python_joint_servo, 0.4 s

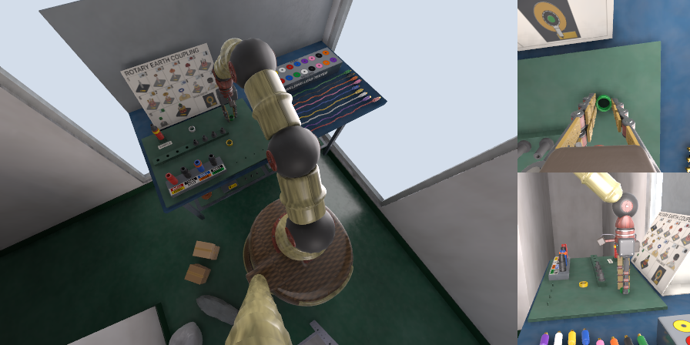R joints 5 42 22 68 0 47 0, 738 -57 895, 0 0 -100, -8 -100 0, 31. Torso joints 268. Camera 34 162 1737, 36 -20 -91, -48 -88 0
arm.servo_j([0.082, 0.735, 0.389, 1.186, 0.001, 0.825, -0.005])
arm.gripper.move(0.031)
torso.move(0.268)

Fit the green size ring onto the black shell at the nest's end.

arm.servo_j([0.082, 0.736, 0.388, 1.185, 0.000, 0.826, -0.004])
arm.gripper.move(0.021)
